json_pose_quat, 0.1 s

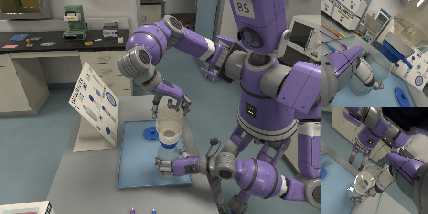R 466 -42 299, -1 0 -100, -94 34 1, 86, tips 15 -2 125, 24 100 126, 6 98 125, -10 43 56. L 465 -48 93, 0 -94 -34, -100 0 0, 77, tips 15 0 124, 21 -92 125, 4 -93 125, -12 -94 121. Base. Camera 819 422 712, -47 -69 -56, -82 57 0
{"right": {"position": [0.466, -0.042, 0.299], "rotation": [0.005, 0.574, -0.819, -0.001], "gripper": 0.086, "thumb": [0.015, -0.002, 0.125], "index": [0.024, 0.100, 0.126], "middle": [0.006, 0.098, 0.125], "ring": [-0.010, 0.043, 0.056]}, "left": {"position": [0.465, -0.048, 0.093], "rotation": [0.404, 0.581, -0.579, 0.406], "gripper": 0.077, "thumb": [0.015, 0.000, 0.124], "index": [0.021, -0.092, 0.125], "middle": [0.004, -0.093, 0.125], "ring": [-0.012, -0.094, 0.121]}, "base": [0.000, 0.000, 0.000]}

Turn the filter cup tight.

{"right": {"position": [0.465, -0.041, 0.299], "rotation": [0.001, 0.560, -0.829, -0.001], "gripper": 0.070, "thumb": [0.016, 0.021, 0.125], "index": [0.023, 0.091, 0.128], "middle": [0.007, 0.085, 0.125], "ring": [-0.010, 0.042, 0.056]}, "left": {"rotation": [0.404, 0.581, -0.578, 0.406], "gripper": 0.062, "thumb": [0.016, -0.034, 0.122], "index": [0.020, -0.073, 0.125], "middle": [0.004, -0.083, 0.125], "ring": [-0.012, -0.088, 0.122]}}
